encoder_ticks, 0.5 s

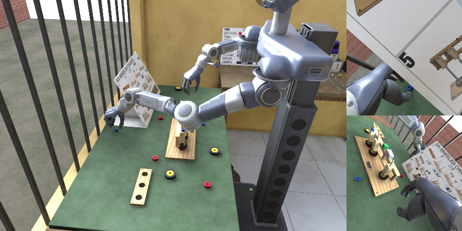R joints 95 85 -101 128 81 -47 -2, 359 -247 122, 0 0 -100, 82 58 0, 34, tips 15 22 124, 24 71 125, 6 72 126, -10 41 66, -22 39 60. L joints -1 67 -61 33 41 -47 20, 726 15 36, 5 -1 -100, -97 26 -5, 34, tips 15 -22 125, 24 -72 126, 6 -71 125, -10 -40 66, -22 -39 60. Torso joints 556. Base. Camera 337 1052 776, 8 -84 -53, -99 -10 1
3129,3020,898,3504,2964,1514,2025,34,15,22,124,24,71,125,6,72,126,-10,41,66,-22,39,60,2037,2814,1349,2420,2519,1518,2277,34,15,-22,125,24,-72,126,6,-71,125,-10,-40,66,-22,-39,60,556,0,0,2048

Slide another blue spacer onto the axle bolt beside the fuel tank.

3129,3019,898,3503,2965,1514,2025,34,15,22,124,24,71,126,6,72,126,-10,41,65,-22,39,60,2029,2802,1350,2400,2516,1542,2273,22,15,-28,125,24,-66,126,6,-66,125,-10,-40,66,-21,-39,60,556,0,0,2048
